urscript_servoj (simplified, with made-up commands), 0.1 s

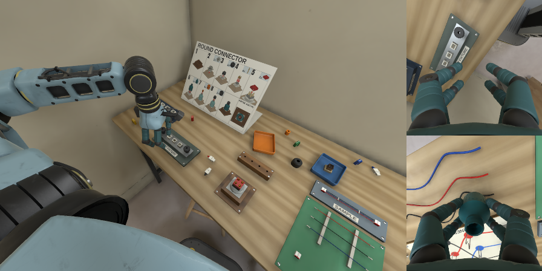R joints 91 127 -101 121 84 -82 -58, 225 -526 868, 0 0 -100, 60 80 0, 36, tips 19 -26 130, 19 27 131, -19 26 131, -19 -26 131. L joints -21 97 24 132 97 -88 62, 346 311 951, 0 0 -100, -96 -29 0, 40, tips 18 28 131, 19 -28 131, -19 -28 131, -19 28 131. Torso joints 657. Base. Camera 120 34 1353, 57 29 -77, 45 -89 0
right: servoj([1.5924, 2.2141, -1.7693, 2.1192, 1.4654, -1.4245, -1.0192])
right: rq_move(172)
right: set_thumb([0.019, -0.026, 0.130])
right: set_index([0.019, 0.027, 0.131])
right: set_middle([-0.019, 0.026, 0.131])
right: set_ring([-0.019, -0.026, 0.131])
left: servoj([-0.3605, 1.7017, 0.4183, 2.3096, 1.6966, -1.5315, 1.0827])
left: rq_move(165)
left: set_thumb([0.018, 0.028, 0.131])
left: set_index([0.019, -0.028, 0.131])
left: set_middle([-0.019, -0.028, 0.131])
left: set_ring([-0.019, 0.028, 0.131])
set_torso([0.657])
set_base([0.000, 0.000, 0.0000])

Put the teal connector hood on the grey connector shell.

right: servoj([1.6232, 2.1623, -1.6558, 2.2024, 1.5240, -1.5570, -1.1010])
right: rq_move(207)
right: set_thumb([0.018, -0.010, 0.125])
right: set_index([0.019, 0.000, 0.121])
right: set_middle([-0.019, -0.001, 0.121])
right: set_ring([-0.019, 0.001, 0.121])
left: servoj([-0.3643, 1.7027, 0.4161, 2.3092, 1.6935, -1.5266, 1.0826])
left: rq_move(166)
set_torso([0.659])
set_base([0.000, 0.000, -0.0002])
